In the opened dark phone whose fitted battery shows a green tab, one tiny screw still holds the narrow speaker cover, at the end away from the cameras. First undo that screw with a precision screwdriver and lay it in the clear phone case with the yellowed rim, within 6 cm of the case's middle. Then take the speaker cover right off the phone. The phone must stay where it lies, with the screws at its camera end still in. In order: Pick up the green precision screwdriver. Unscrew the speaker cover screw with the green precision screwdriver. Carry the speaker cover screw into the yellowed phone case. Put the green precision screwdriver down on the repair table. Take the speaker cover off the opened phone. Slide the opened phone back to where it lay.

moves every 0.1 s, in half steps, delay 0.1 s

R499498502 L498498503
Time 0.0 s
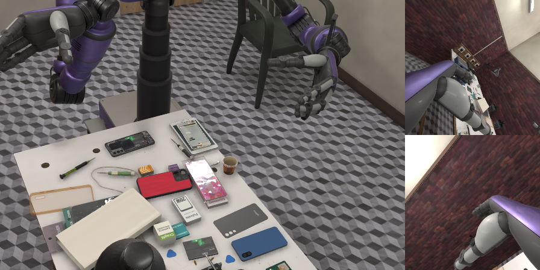C540 R398679536502515401400502498168t526482716i537682718m507683719r478684713l451681680e390776641 L588714581408502460461486591168t526518716i537318718m507317719r478316713l451319680e635752757

Ri499500500m500497500
Ri496500500m500466497r500482502l500496502
Ri493500499m501423474r501428488l503461511
Ri492500499m503407433r503398448l510407492
Ri494501499m503436426r504416408l513396443
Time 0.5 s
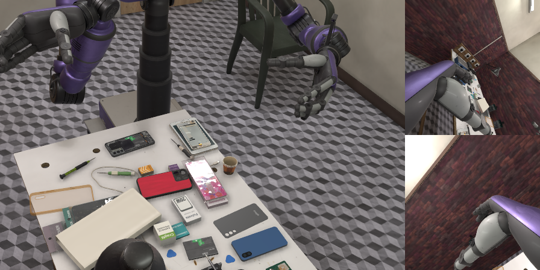C540 R398679536502515401400502498143t526482716i531682718m507620703r478629708l453653690e390776641 L588714581408502460461486591168t526518716i537318718m507317719r478316713l451319680e635752757

Rm503475449r503464422l509437421
Ri499500500m501494481r501494460l502484440
Rm501499489l500501479
Rm500500493r501500497l501500496
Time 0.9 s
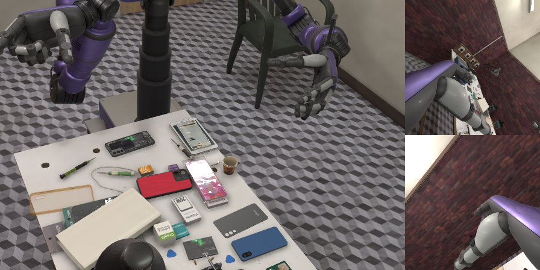C540 R398679536502515401400502498122t526481716i527683717m511576637r482570618l462567610e390776641 L588714581408502460461486591168t526518716i537318718m507317719r478316713l451319680e635752757

Rl501500497
Rl501500497 Li498500500m500515500r500504501
Rl501501497 Li495500500m500553489r500543500l502518508
Rl501501498 Li492500499m502591453r502595470l507569507
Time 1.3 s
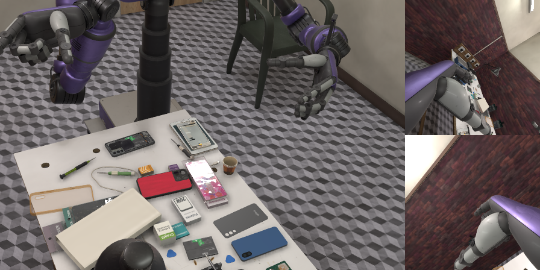C540 R398679536502515401400502498122t526481716i527683717m511576631r483570616l463566607e390776641 L588714581408502460461486591168t526518716i536318718m507328719r478320714l451320680e635752757

Rl500501498 Li492500499m503583427r504599425l512606470
Rl500501498 Li496499500m500545429r503560409l509584426
Rl500501499 Lm500514463l504538425
Li498500500m502504488r501501478l500504458
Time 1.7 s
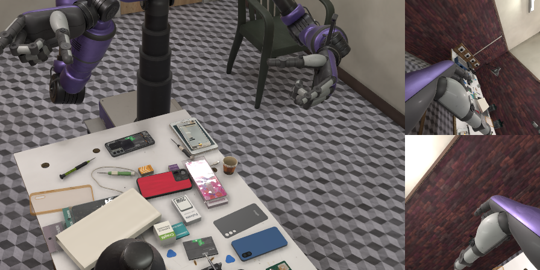C540 R398679536502515401400502498122t526481716i527683717m511576631r483570616l463568605e390776641 L588714581408502460461486591122t526519716i528317717m510423639r482430628l462434631e635752757

Lm501500495r501499495l500499486
Rt500501500i500496501 Lt500499500i499501500m501500495r501499497l501498494
R503502500503496502500t500509501i500484502e515504506 Lt500491502i500508502r500500498
R512508494507492508500t500513502i500482502e516506512 Lt500487502i500512502
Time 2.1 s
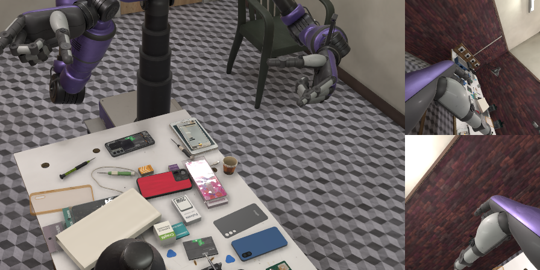C540 R398679536502516401400501498119t527483716i527679718m511576630r483570616l463568604e391777642 L588714581408502460461486591120t527518716i526319718m511424630r483429616l462432605e635752757

R521514486510486513500t500515501i500486501e513506512 Lt500485501i500516501l501500500
R527520480515482516500t500513500i500488500e504504508 Lt500489500i500512500
R531524478518478519500t500510500i500489500e488498496 Lt500491500i500511500
R531524478517478520500t500511500i500489500e477494488 Lt500490500i500512500
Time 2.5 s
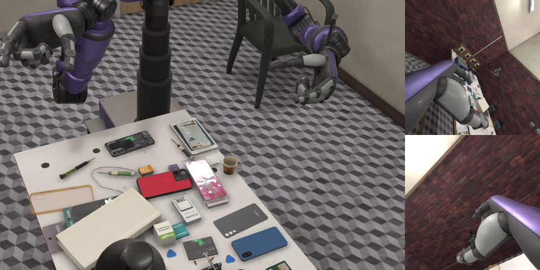C540 R404684532512527404401492485089t527501718i527657720m511576630r483570616l463568604e391777643 L588714581408502460461486591093t527500718i526338719m511424630r483430616l463432605e635752757

R531524476517476520500t500512500i500488500e473492482 Lt500490500i500512500
R534522475518476519500t500511500i500489500e475486476 Lt500491500i500511500
R534522475518476519500t500510500i500489500e476482472 Lt500491500i500512500
R532522477518478519500t500510500i500488500e479482472 Lt500491500i500512500
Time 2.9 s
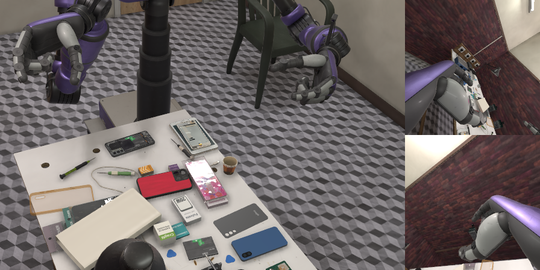C540 R413691527523542412408480466069t527515718i527643720m511576630r483570616l463568604e385775638 L588714581408502460460486591073t527488718i526353720m511424630r483430616l463432605e635752757

R532524477517478520500t500510500i500488497e480482470 Lt500491500i500512500
R532524477517476520500t500510500i500488489e481480468 Lt500491500i500512496
R533528480518476519500t500510500i501488482e480480470 Lt500491500i500512489
R530530483518476519500t500510494i502489483 L499496502t500490500i502512482
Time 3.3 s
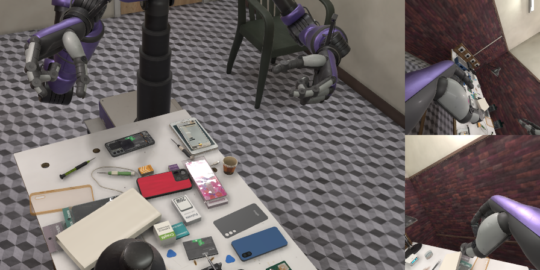C540 R420697522528556422417473451050t527526718i527628715m511576630r483570616l463568604e381772633 L588714581408502460460486591056t527478718i527368718m511424630r483430616l463432605e635752757

R528532486518476519500t500510488i502490490 Lt500490496i502511484
R527536490518476519500t501510483i501490497 Lt500490490i502510491
R526540492518476519500t502509483i501494499 Lt501490484i501510497
R524542495518476519500t502511490i501494500 Lt501490482i501507499
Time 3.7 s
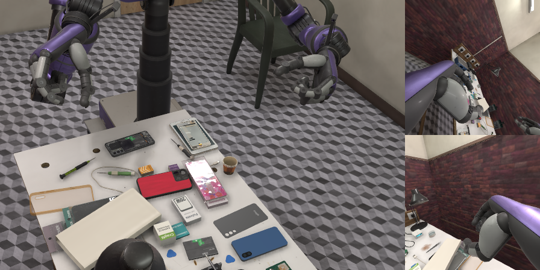C540 R428707519531573439434470431026t528542703i530612698m511576630r483570616l463568604e375767627 L588714581408502460460486591032t528463711i529385699m511424630r483430616l463432605e635752757

R521546498518476519500t501509496i500495500e479484484 Lt502488487i501506499
R519550504518476519500t500507499i500496500e477486488 Lt501491494
R518556509518476519500t500505500e480490493 Lt501493499
R518558513518476519500t500504500e469486492 Lt500495500
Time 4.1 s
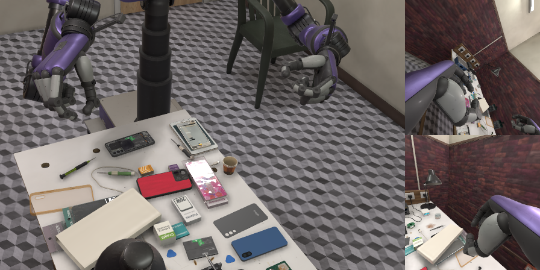C540 R432718519529584454450472418014t529552696i530608699m511576630r483570616l463568604e371764625 L588714581408502460460486591016t529450696i530391698m511424630r483430616l463432605e635752757

R516562515518476519500t501504500i500498499e461480489 Lt500496500
R514562515518478519500t501505499i501495498m500500498r500501498l500500498e471484488 Lt500496500
R515564514520478517500t500502500i500499500m500501500r499500500l501500500e487488490
R518564513520476517500t500502499i500496499m500500499r500500498l501500499
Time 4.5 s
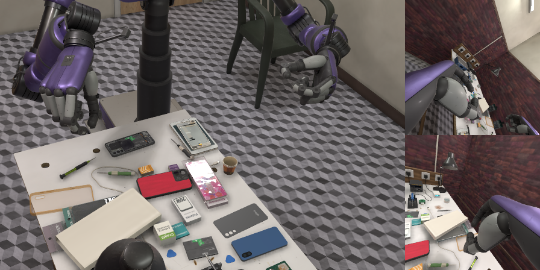C540 R436734523520594473471479406007t530558695i531606697m511576629r483570615l463568603e362761624 L588714581408502460460486591010t529445696i530391698m511424630r483430616l463432605e635752757

R516562515518476519500t500499500i500501500m499500501r500500501l501500501
R516562515518476519500t500499500i500501500
R516558515518478516500l500500501
R515552514515482514500
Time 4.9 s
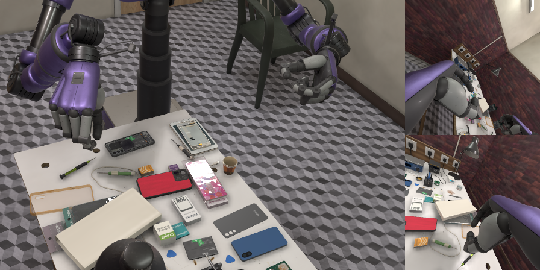C540 R440749527509599490491491401008t530557695i531606698m510576629r483570616l463568604e360758622 L588714581408502460460486591010t529444696i530391698m511424630r483430616l463432605e635752757

R512542511512486511500
R508532509508488509500
R505520506506492505500i501500500
hold
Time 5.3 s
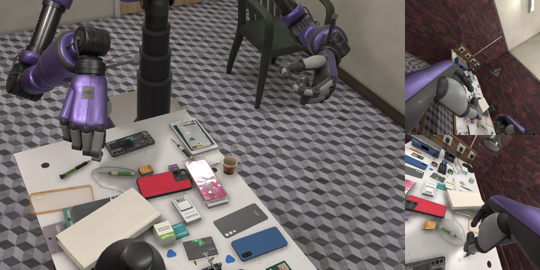C540 R442757529500600499502499400008t530557695i531607698m510576630r483570616l463568604e360757620 L588714581408502460460486591010t529444696i530391698m511424630r483430616l463432605e635752757

R499498502498500499500
hold
hold
hold
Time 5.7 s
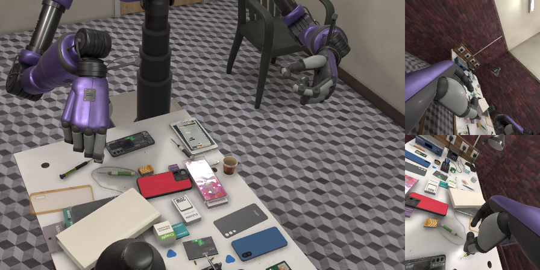C540 R442759530500600500503500400008t530557695i532607698m510576630r483570616l463568604e360757620 L588714581408502460461486591010t529444696i530391698m511424630r483430616l463432605e635752757

hold
R499496504 L499496504
L499496504
Ri499500500
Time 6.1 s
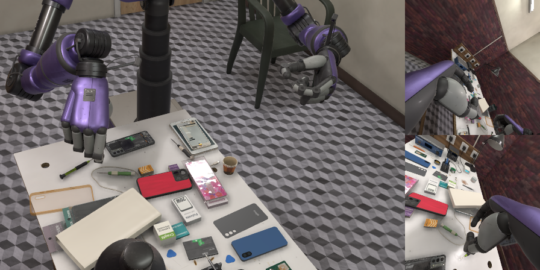C540 R442759530500600500503500400008t530557695i532607698m510576630r483570616l463568604e360757621 L588714581408502460461486591010t529444696i530391698m511424630r483430616l463432605e635752757

Rm501500501
Ri499500500
Ri499500500
L498496503
